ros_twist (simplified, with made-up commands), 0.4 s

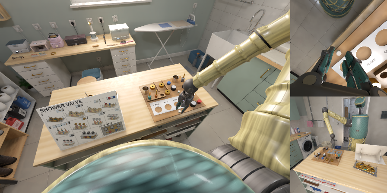R 490 -406 930, -1 0 -100, 86 51 -1, 34. Base. Head -16 50. Camera 125 -22 1615, 61 -17 -77, -27 -96 0

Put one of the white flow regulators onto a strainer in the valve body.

twist: {linear: {x: 0.001, y: 0.001, z: -0.003}, angular: {x: 0.00, y: 0.00, z: 0.00}}
gripper: {position: 0.034}
cmd_vel: {linear: {x: 0.000, y: 0.000}, angular: {z: 0.000}}
head: {pan: 0.00, tilt: 0.00}
